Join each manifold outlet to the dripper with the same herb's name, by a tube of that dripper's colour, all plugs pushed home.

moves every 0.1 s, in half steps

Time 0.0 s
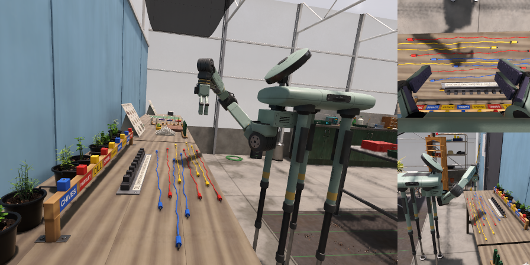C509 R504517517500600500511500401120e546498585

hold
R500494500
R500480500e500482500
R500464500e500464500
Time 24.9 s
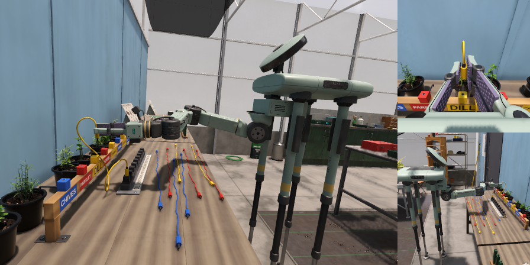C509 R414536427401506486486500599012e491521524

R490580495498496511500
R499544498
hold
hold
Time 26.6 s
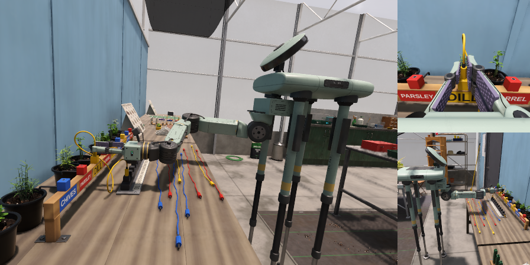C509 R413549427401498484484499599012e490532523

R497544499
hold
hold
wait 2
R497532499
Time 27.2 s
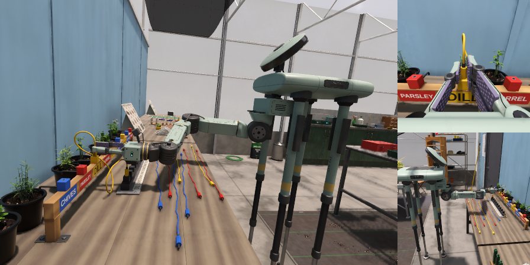C509 R413549427401497484484500599012e490532523

R497520499
R497508499
R498496501
R500494500
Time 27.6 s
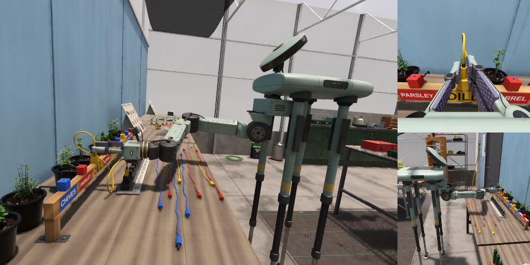C509 R413549427401502484484499599012e490531523

R500494500
hold
hold
R500498500
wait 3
R500498500500500500510
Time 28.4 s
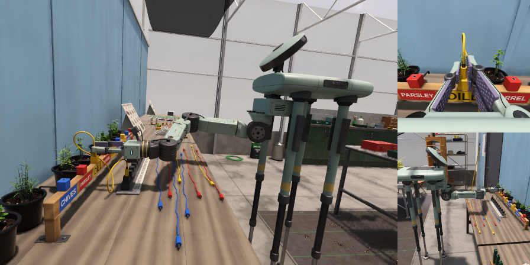C509 R413549426401502484484499599012e490530523

hold
hold
hold
hold
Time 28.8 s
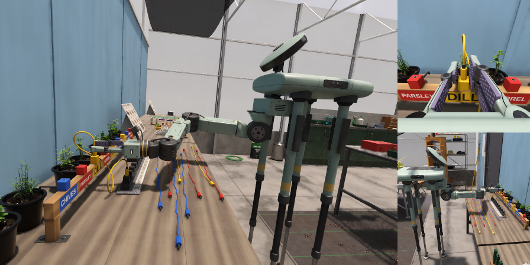C509 R413549426401502484484499599022e490530523

hold
R525496506
R546486509
R543466508501502497497
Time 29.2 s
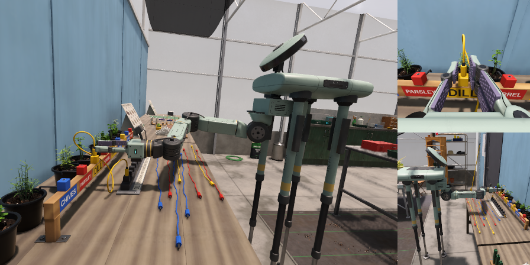C509 R418548427401502484484499599022e490530525

R528450507501504491500
R534438507503508478500
R551438511503512463500
R564452511505514454500
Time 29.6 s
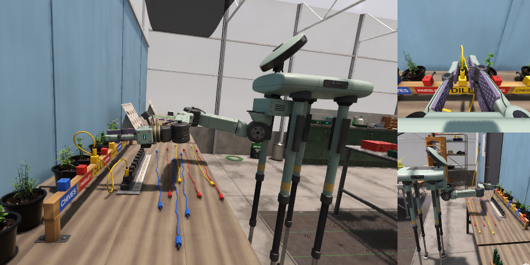C509 R425537429402516489489500599019e491522526

R569472513505516449500e507456478
R569490513503516450500
R573496514503518448500
R578502515501520449500e503484467
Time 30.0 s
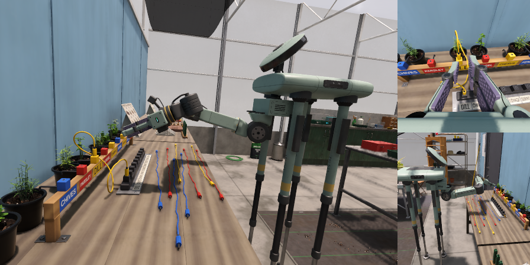C509 R440533431413550500500500600019e492515521

R580508516499520449500e508466476
R583510517497522450500e513452478
R587514517497526450500e516448486
R590516519494528453500e518448491
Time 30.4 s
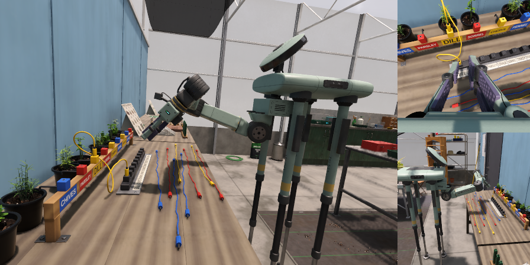C509 R457535434436576509515500599019e494507517

R594520519492530454500e515460499
R594522519489532457500e510474505
R596524518487534458500e504486511
R599526520486536460500e499500515
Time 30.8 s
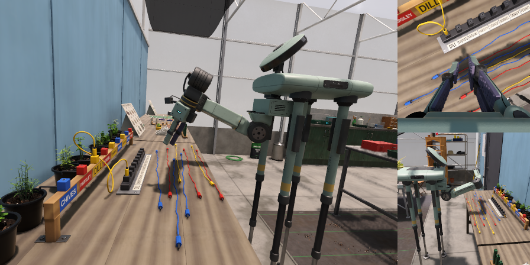C509 R476539438463592513535501594019e496501518

R599526520485540465500e500500523
R596530518485542469500e503496531
R595532517485544471500e500502536
R593536517485548476500e498512535
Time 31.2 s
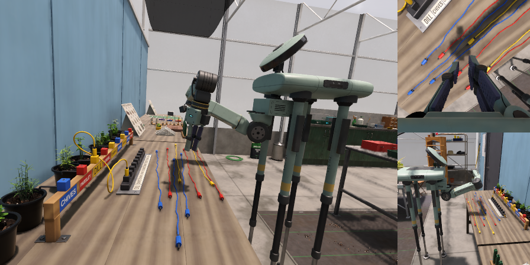C509 R497544441487599509560501580019e497501524

R591540516484550480500e496518536
R585544516486552486500e495522534
R578552515487552488500e491532529
R568568512490552491500
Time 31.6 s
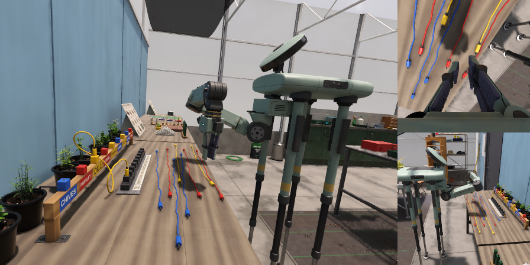C509 R514553444498600501584501555019e496505531

R559582511494548494500
R539580507497534497500
R518564504497518497500
R504538501
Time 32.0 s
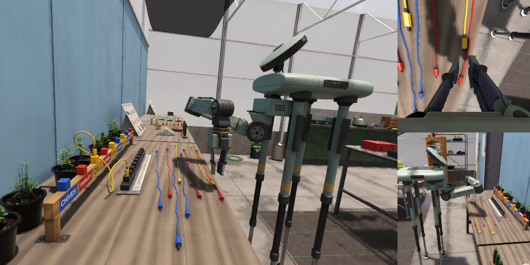C509 R522567445500600498594500533019e494510533

R500514500500502500500
hold
hold
R495518491500500500487
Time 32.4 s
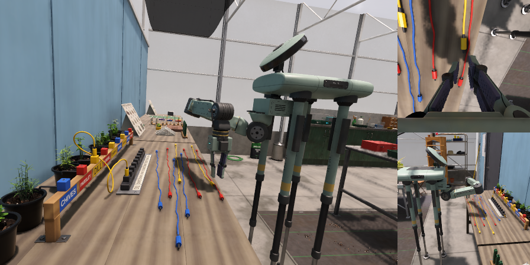C509 R523570445501600498595500531019e494511532

R489534483e495510487
R487542477e493514481
R487540477e493516481
R493536486e494516489
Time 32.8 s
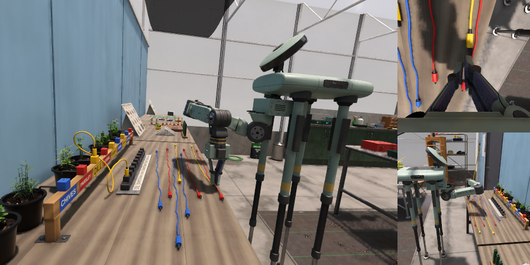C509 R520578441501600498595500531002e493514529

R496532495
R500522500
R500512500500500500516
R500504500
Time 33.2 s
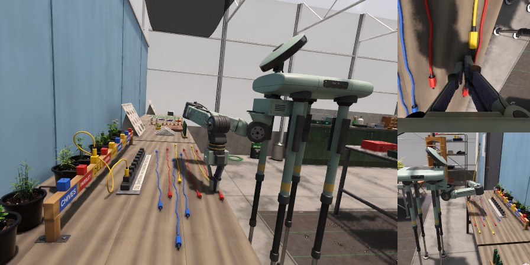C509 R520582441501600498595500531003e492516528

hold
hold
hold
hold
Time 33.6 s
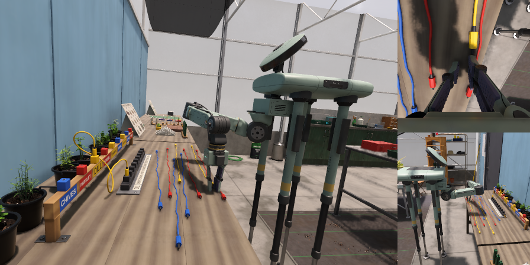C509 R520583441501600498595500531018e492516528

R503500501
R515500505
R524500513
R512500534
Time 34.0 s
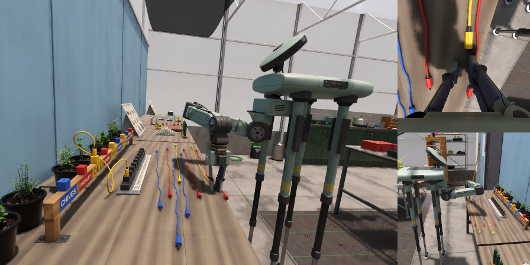C509 R523583442501600498595500531018e492516528

R492500554
R480500562e512502574
R481500558e515498571
R484500544
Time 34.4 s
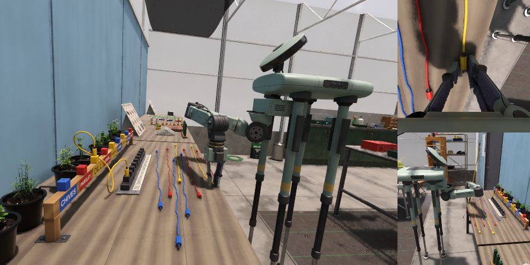C509 R521583452501600497595500531018e495517541

R489500527
R494502513
hold
R500500500
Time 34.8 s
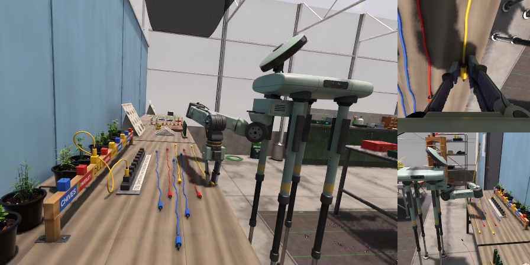C509 R519583457501600498595500531018e496517546

R500500500500500500482
hold
hold
hold
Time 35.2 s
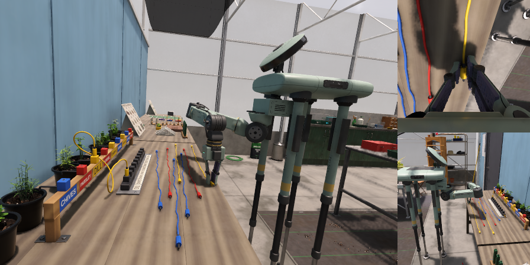C509 R519583457501600498595500531013e496517546

hold
hold
hold
hold
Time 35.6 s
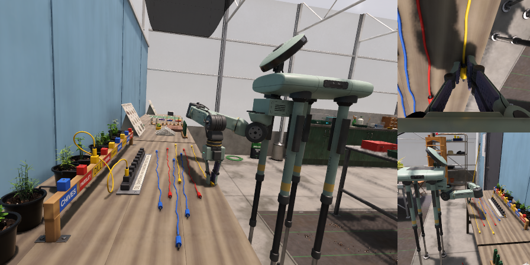C509 R519583457501600498595500531012e496517546

hold
hold
hold
hold
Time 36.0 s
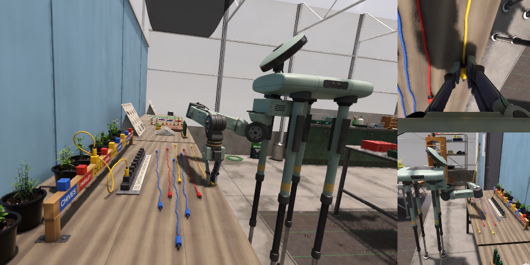C509 R519583457501600498595500531012e496517546

R499472503500498500500
R496442506500492500500
R482412515505480502500e513462512
R467398527510466505500e516456514
